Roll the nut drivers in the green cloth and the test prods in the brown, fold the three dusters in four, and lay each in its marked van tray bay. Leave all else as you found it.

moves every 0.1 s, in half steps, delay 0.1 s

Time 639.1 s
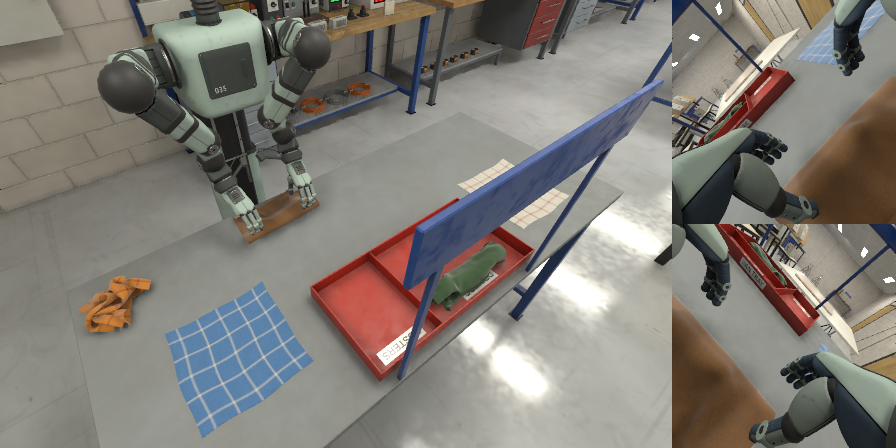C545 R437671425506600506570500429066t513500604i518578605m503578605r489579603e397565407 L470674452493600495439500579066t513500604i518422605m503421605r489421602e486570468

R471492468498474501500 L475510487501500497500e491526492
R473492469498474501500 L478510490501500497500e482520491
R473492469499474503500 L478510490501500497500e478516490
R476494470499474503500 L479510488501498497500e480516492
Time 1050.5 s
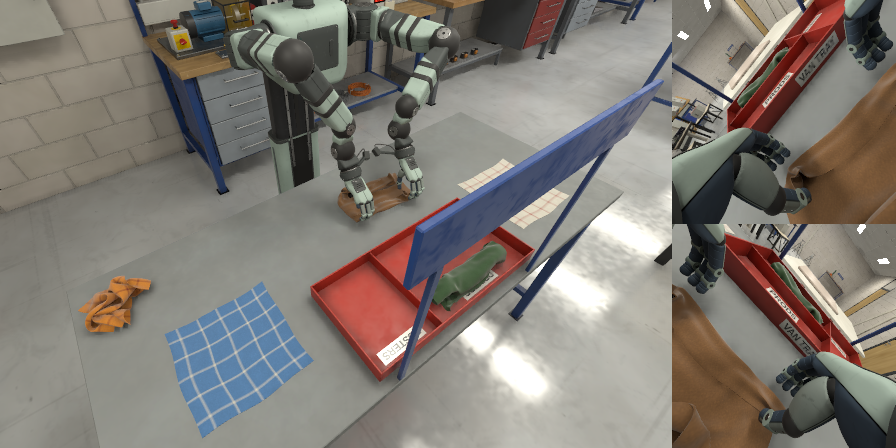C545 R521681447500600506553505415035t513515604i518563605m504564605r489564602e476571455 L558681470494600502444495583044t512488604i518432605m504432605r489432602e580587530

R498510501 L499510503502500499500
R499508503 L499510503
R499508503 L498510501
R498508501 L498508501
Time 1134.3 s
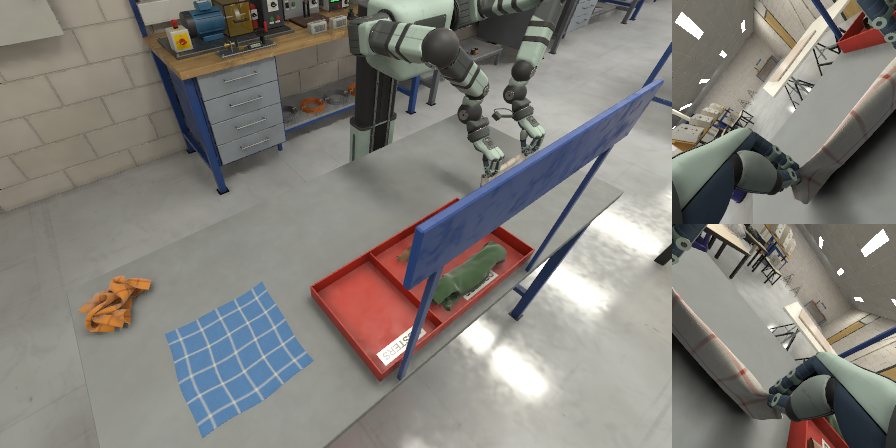C545 R622666475509599487557484419000t512533604i518542606m505542605r489538602e564574479 L663666504509599487443516581000t513468605i518458605m502461605r489461603e660558553

R487518519497500497500 L488518516499500496500
R488518516 L488518516497500497500
R488518514497500499500 L488518516
R488518516497500499500 L488518516497500499500
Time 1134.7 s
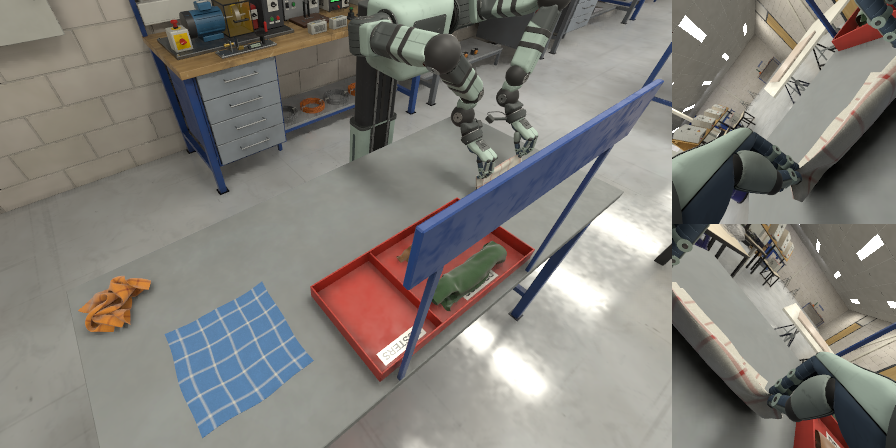C545 R620670478511598485557482420000t512533604i518542606m505542605r489538602e566577480 L661670507511598485444519580000t513468605i518458605m502461605r489461603e661562552

R488518516497500497500 L488516516497500497500
R487518517497500497500 L487518517497498497500
R486516515497500499500e504524501 L488518514
R488516516497500499500 L488516514497500499500e506524498
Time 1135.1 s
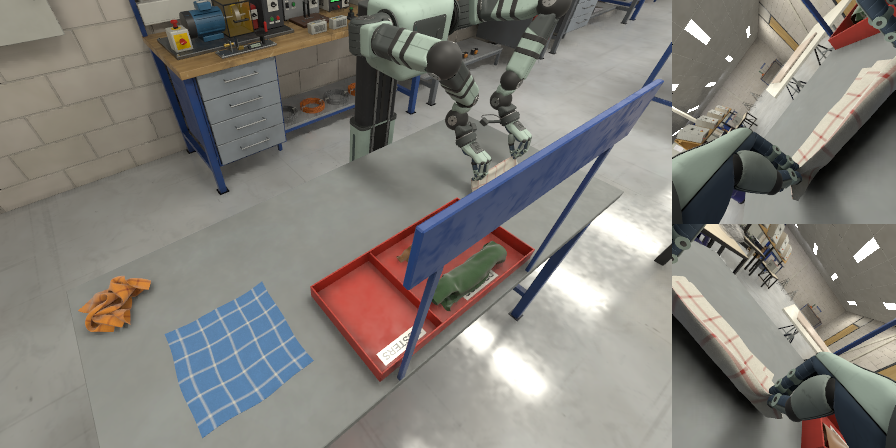C545 R617675482512598483556479420000t512533604i518542606m505542605r489538602e568583482 L659675511512598483443521580000t513468605i518458605m502461605r489461603e661568550

R488518516497500497500 L488516514495500497500
R488518516497500497500 L488518516
R488518516 L488518516497500499500
R488518516497500499500 L488518514497500499500
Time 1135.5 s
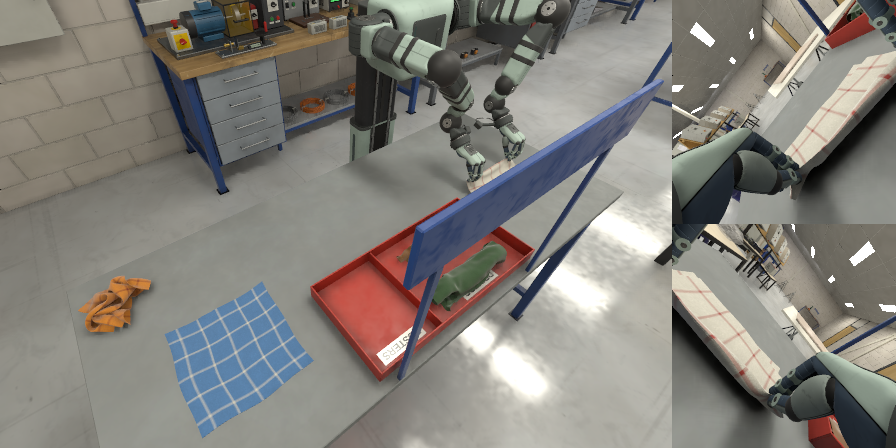C545 R615679485514597481556476421000t512533604i518542606m505542605r489538602e570589483 L657679514514597481444524579000t513468605i518458605m502461605r489461603e662573549

R488518516496500499500 L488518514497500497500
R488516514 L490516514
R493510511499500498500 L493510511
R497502505499500498500
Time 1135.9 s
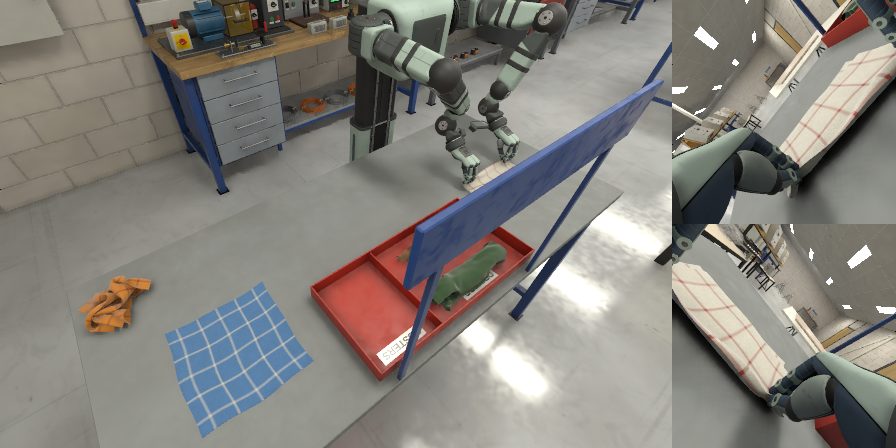C545 R614682487514597479556475421000t512533604i518542606m505542605r489538602e572593485 L655682516515597479444526579000t513468605i518458605m502461605r489461603e661577548

hold
R496498501
hold
R495500504 L496500501
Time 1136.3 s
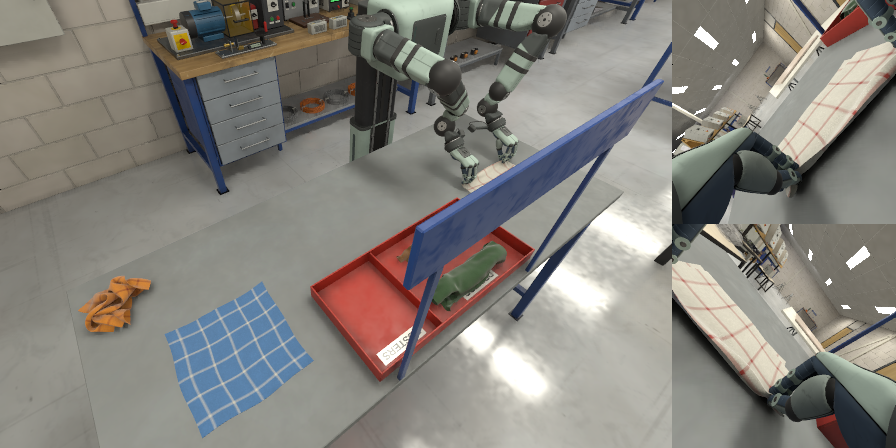C545 R614683488515597479556474421000t512533604i518542606m505542605r489538602e572594485 L655683517515597479444526579000t513468605i518458605m502461605r489461603e661578548

R494502506 L495502504
R494502508 L495504504
R496502506 L495504504
R497500505499500498500 L495502504500502500500
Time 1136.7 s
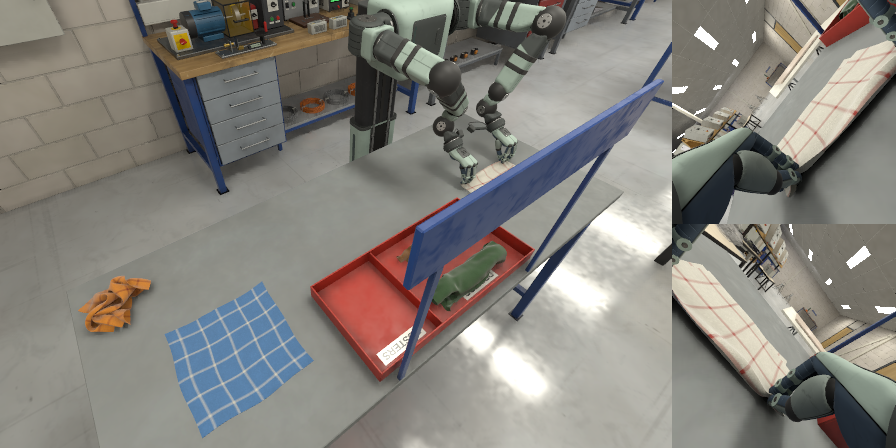C545 R613684489515597479556474421000t512533604i518542606m505542605r489538602e572595486 L654684517515597479444526579000t513467605i518458605m502461605r489461603e661579548

R497500503
hold
hold
R497498503t504527486 L499498503i497518491
R496498506t503518491i499491495m498497497r500505501e508494504 L497498503t502478490i499510495m501502498r500495500
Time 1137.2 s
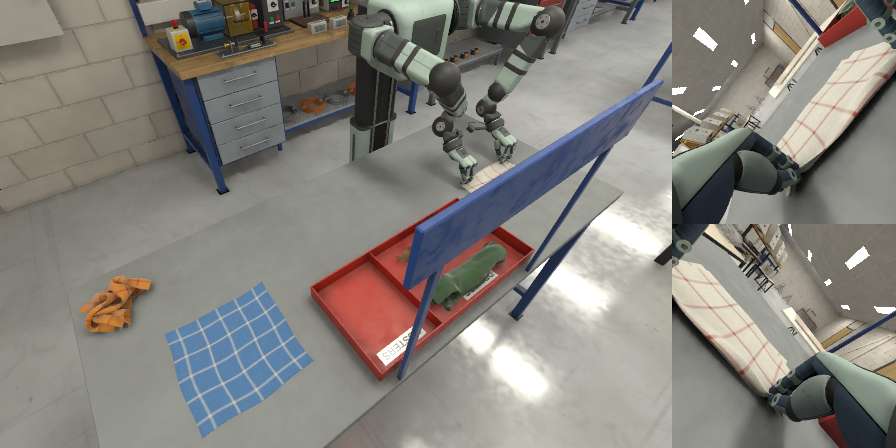C545 R613684489515597479556474421000t512533604i518542606m505542605r489538602e572595486 L654684518515597479445526579000t513467605i518458605m502461605r489461603e660579546

Rt501501498i500505500m499508500r499513501e508494504 Lt500497497i500495500m501490501r499487500
Rt500488500i500514501m499512500r500516500 L497500503t499511500i499489500m501484501r499480501
Rt501485501i499515500m500512500r500515500 Lt499515499i499485500m501485500r500487500
Ri500513499m499511500r501509500 Lt500515500i498485499m501487500r501493499
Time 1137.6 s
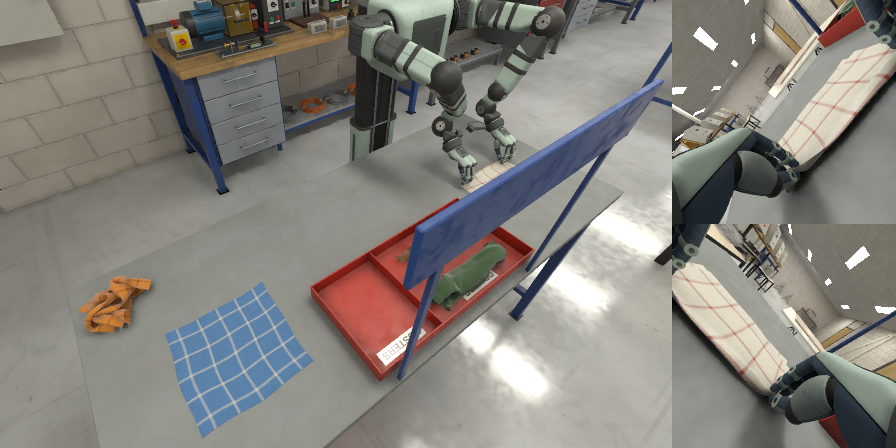C545 R613684489515597479555474421009t512529604i518550606m504551605r489551602e573595487 L654684518515597479445526579007t513470604i519452605m503450605r488447603e660579547

Rt500494500i500506499r501506500 Lt500507500i499492500m501494500r501496499
Rt500498500i500502500m500503501 Lt500502500
hold
Lt500499500
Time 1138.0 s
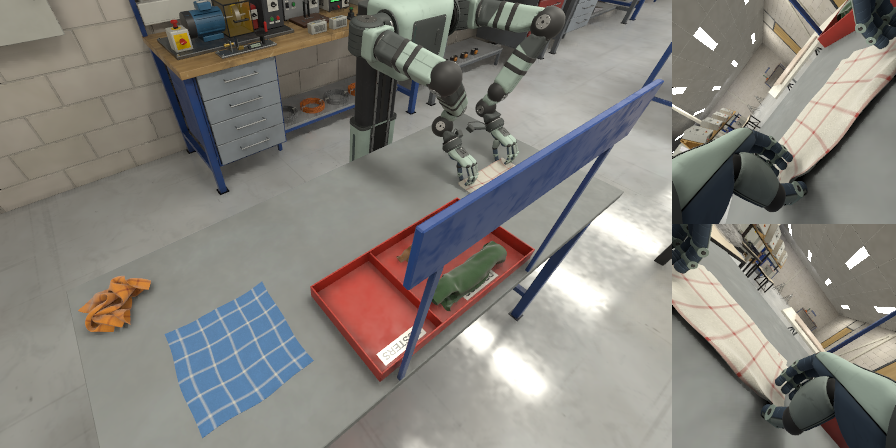C545 R613684489515597479556474421027t513520604i518559605m504559606r490559602e573595487 L654684518515597479445526579027t513481604i518441605m504441605r490441602e660579547

hold
hold
Rt500501500
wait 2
R496488501503500501500e501480496 L499488498503500501500t500502500i500498500m500498500r500498500
R497478499506500504500e500460494 L499476498505500503500
R499474498506500504500e501454497 L499472498506502504500
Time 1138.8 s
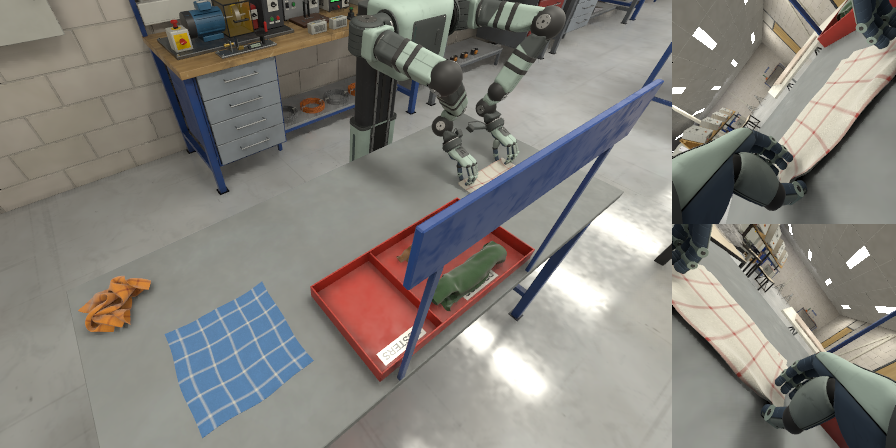C545 R612683489515597480556475421026t513520604i518559605m504558606r490559602e573594487 L654683518514597480445525579027t513480604i518441605m504441605r490440602e661578547

R499474498506498504500e499452496 L499474498506502504500
R499474498506498504500 L499474498506502504500
R497476497506498504500 L499474498508504504500
R492480494506492504500 L496480493507516502500
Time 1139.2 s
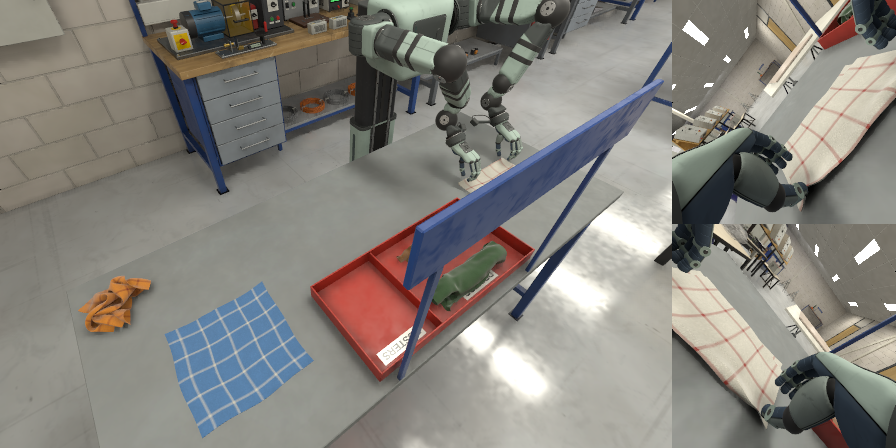C545 R613678488512598484557480421026t513520604i518559605m504558606r490559602e573584486 L654678518511598484445520581030t513482604i518439605m504439605r489439602e661570549

R484484490506486504500 L491486486506528500500
R482486489504484505500 L492488482504534501500
R482484489503484503500 L492488482504536501500
R482484491503482503500 L493486483504534501500
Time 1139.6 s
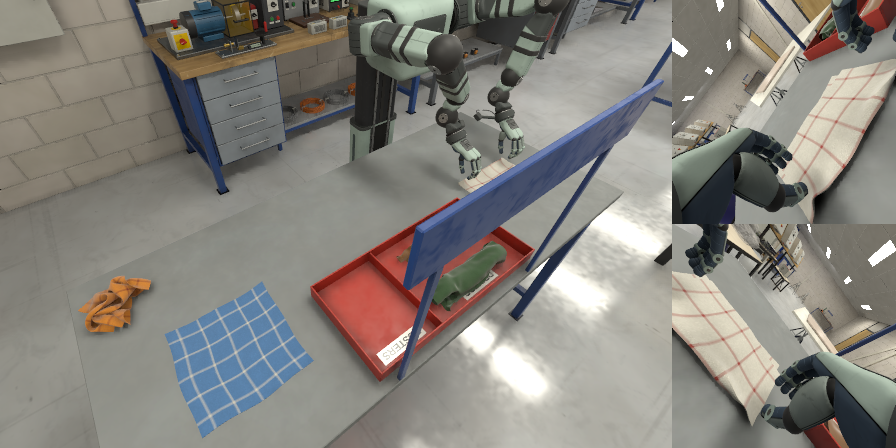C545 R611674487509599488565485425026t513520604i518559605m504558606r490559602e567577481 L653675515507599487460515590030t513482604i518439605m504439605r490439602e657563548

R485484492503482503500 L493488483505534503500
R484486490503482503500 L493488483505536503500
R482486491505482503500 L493488483504534501500
R482486491505484503500 L493488483504534501500
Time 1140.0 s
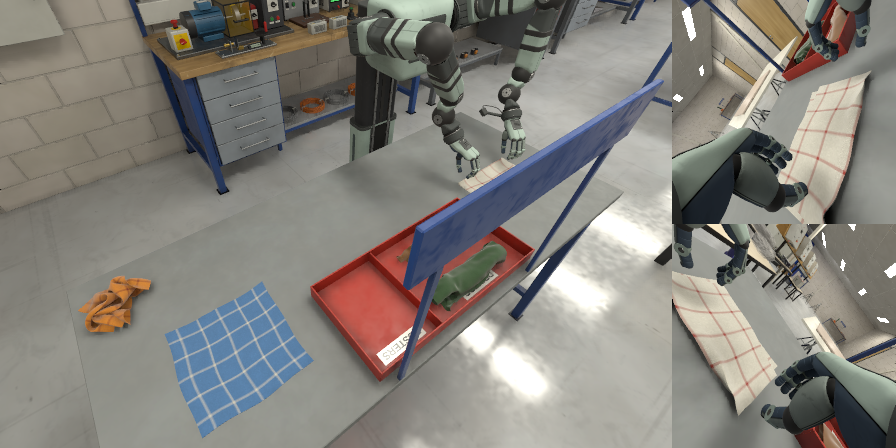C545 R607671484508599491575488434026t513520604i518559605m504558606r490559602e558569477 L652672511503599490485510598030t513482604i518439605m504439605r490439602e656559548

R484486490503484503500 L491490484504534501500
R484486490503482503500e453486484 L493490483504534501500
R484486490503482503500 L493490483504534501500
R484488490503482503500 L490496482504534501500
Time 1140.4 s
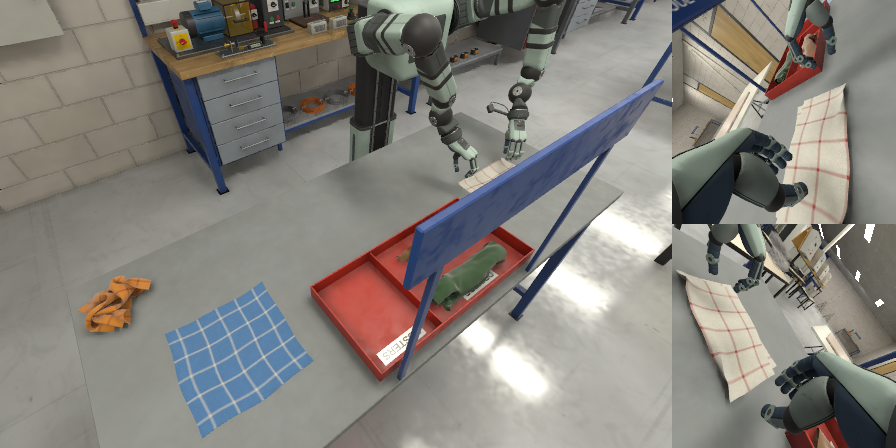C545 R604668482507600495583492444026t513520604i518559605m504558606r490559602e548564473 L650670507500600493511507599030t513482604i518439605m504439605r490439602e655558548

R482490491503480503500 L486502483502532499500
R482492491501480502500 L487504485502532499500
R482494491501482502500 L487504485502532499500
R482494491501482504500 L487504485502532499500
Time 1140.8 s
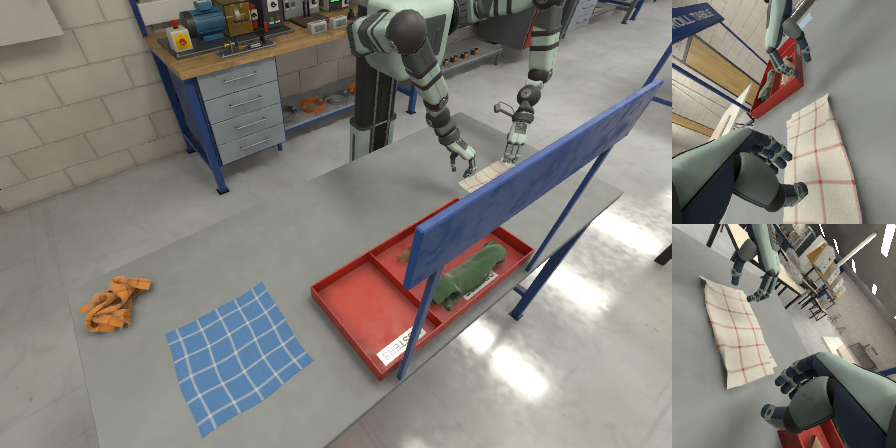C545 R600666479505600497591494458026t513520604i518559605m504558606r490559602e538561471 L648670503499600496538504592030t513482604i518439605m504439605r490439602e653560546

R484494490501480504500 L487504485501532497500
R485494492501480504500 L487504485501532497500
R482494491501482502500 L487506485502532499500
R482492491501482502500 L489504485502532499500
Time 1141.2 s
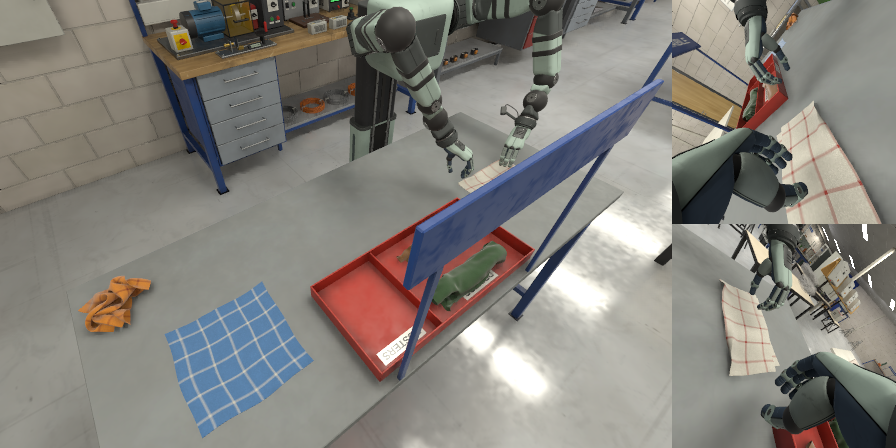C545 R597665477503600499596497472026t513520604i518559605m504558606r490559602e532559470 L645672499500600498560502580030t513482604i518439605m504439605r490439602e651564543

R484492490501482504500 L487504485501532497500
R484494490501482504500 L487504485501534497500
R485494492501482504500 L487504485502532499500
R491496497501488502500 L493502492502518499500
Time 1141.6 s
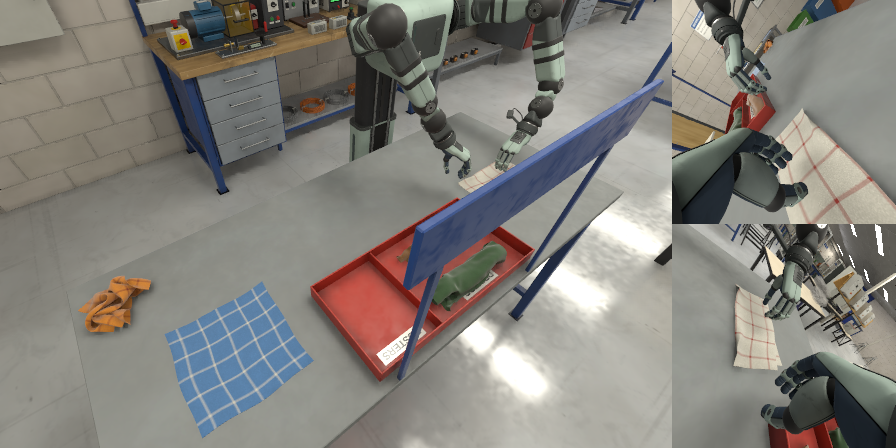C545 R594664475501600500599499484026t513520604i518559605m504558606r490559602e529558470 L643673496501600499576500565030t513482604i518439605m504439605r490439602e650567540

hold
hold
L499498504
R499498503
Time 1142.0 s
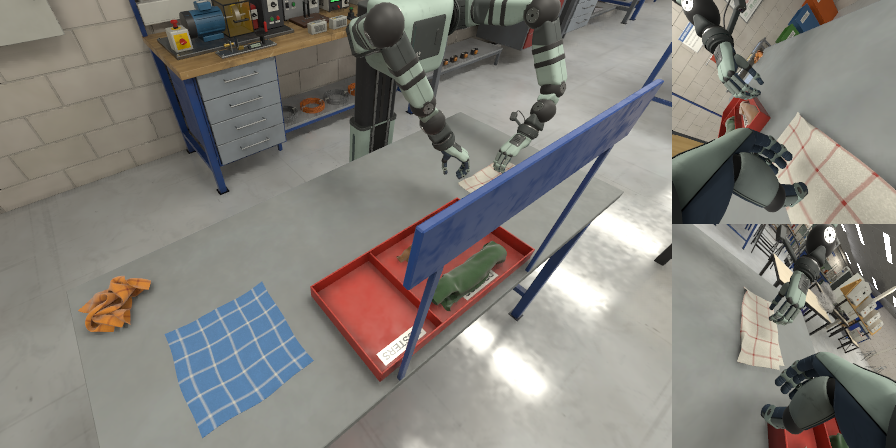C545 R593663474500600500599500489026t513520604i518559605m504558606r490559602e527557471 L642673494501600500581499559030t513482604i518439605m504439605r490439602e649569539

hold
R501498502 L501500502
hold
hold
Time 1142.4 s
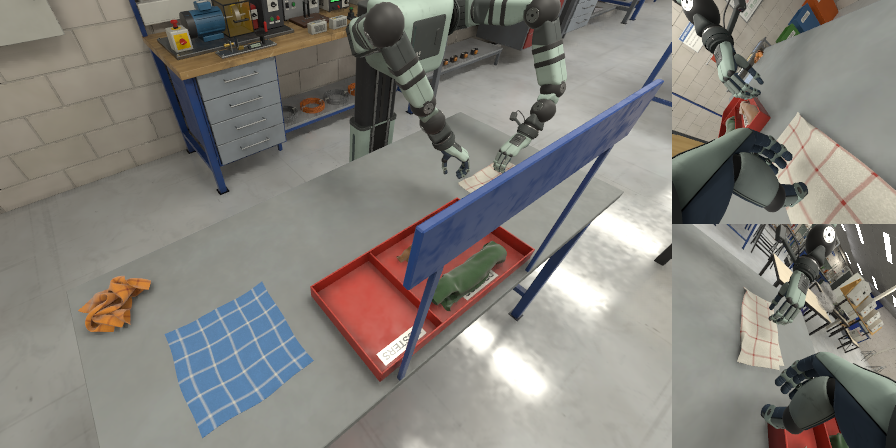C545 R593663474500600500599500489026t513520604i518559605m504558606r490559602e528557471 L642673495501600500581499559030t513482604i518439605m504439605r490439602e649569540

hold
L501508502t500503500i500497500m500497500r500497500
L500518500
L497522499500498500500i500498500
L497522499
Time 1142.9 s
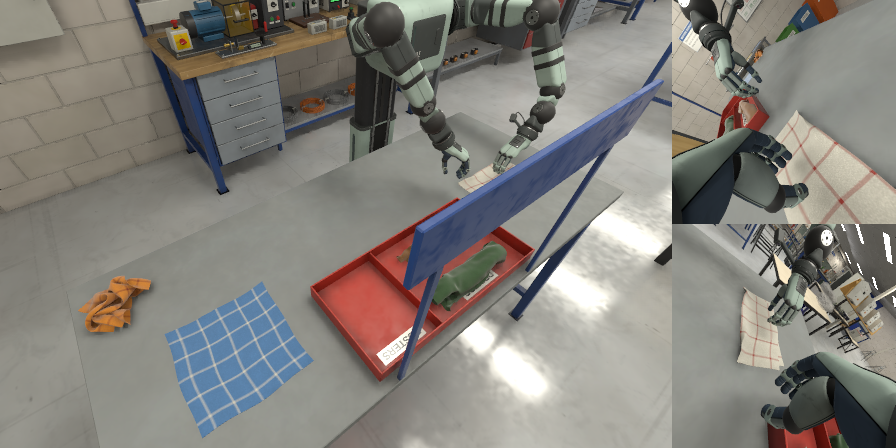C545 R593663474500600500599500489026t513520604i518559605m504558606r490559602e528557471 L642676494501600500581499559035t513484604i518437605m504437605r489436602e649572539

L497520499500498500500
L498520501
L500518500498498501500
L501516502
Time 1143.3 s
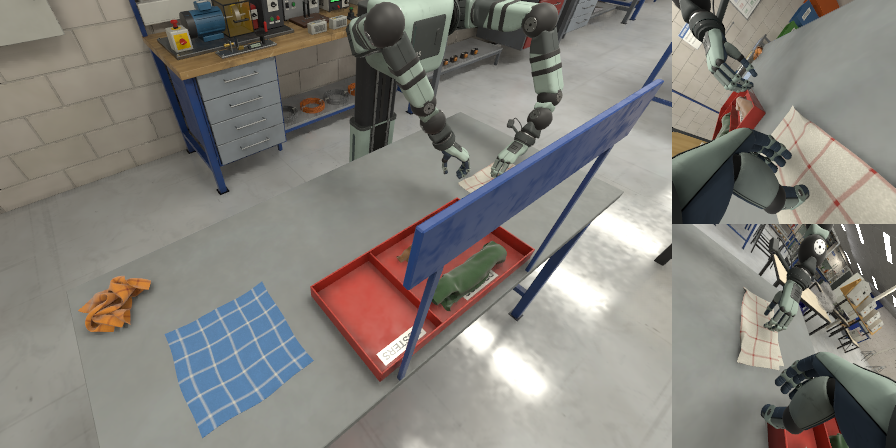C545 R593663474500600500599500489026t513520604i518559605m504558606r490559602e528557471 L642680494501600501580499560035t512485604i518436605m504437605r489436602e650575539

L501516502500500500500
L499514504
hold
L499500503
